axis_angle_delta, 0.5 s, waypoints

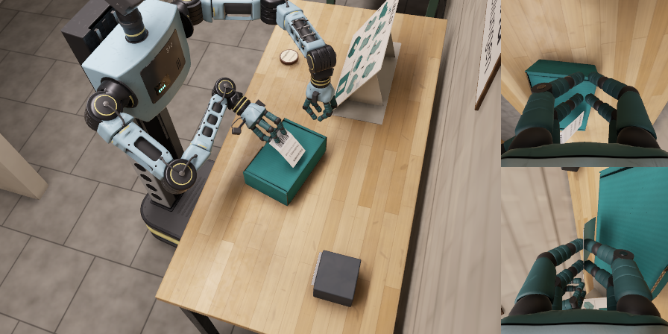R 489 8 971, 87 -11 -47, -47 6 -88, 0, tips 19 -6 130, 19 5 129, -19 5 129, -19 -7 130. L 567 151 955, 4 -9 -100, 100 -1 4, 4, tips 18 12 130, 19 -8 129, -19 -9 129, -19 9 128. Base. Camera 894 -734 2119, -32 44 -84, 89 45 -10

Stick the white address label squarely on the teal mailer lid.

right position: -0.7 0.7 -0.1; rotation: 0.08 0.11 -0.99 0.4; gripper: 0.0; thumb: 0.0 1.1 -0.5; index: 0.0 -1.4 -0.7; middle: 0.0 -1.3 -0.6; ring: 0.0 1.8 -1.0
left position: 1.0 -0.6 0.1; rotation: 0.61 0.22 -0.76 8.6; gripper: 0.2; thumb: 0.0 0.1 0.1; index: 0.0 -0.3 0.2; middle: 0.0 -0.3 0.2; ring: 0.0 0.2 0.3
base: 0.0 0.0 0.0
